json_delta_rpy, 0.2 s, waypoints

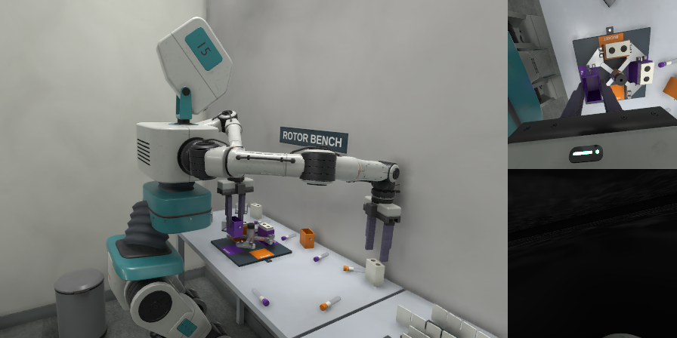R 536 -462 800, 0 1 -100, -35 -94 -1, 72. L 245 -56 811, 0 0 -100, 100 0 0, 37. Base. Camera -306 -1068 1232, 52 84 -18, 85 -52 3

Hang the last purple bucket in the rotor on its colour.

{"right": {"position": {"x": 0.3, "y": 0.3, "z": -1.0}, "rotation": {"roll": -0.3, "pitch": -0.1, "yaw": 0.0}}, "left": {"position": {"x": 0.0, "y": 0.0, "z": -4.0}, "rotation": {"roll": -0.2, "pitch": -0.2, "yaw": 0.6}, "grip": 0.24}, "base": {"forward": -0.1, "left": 0.0, "turn_left": 0.0}}
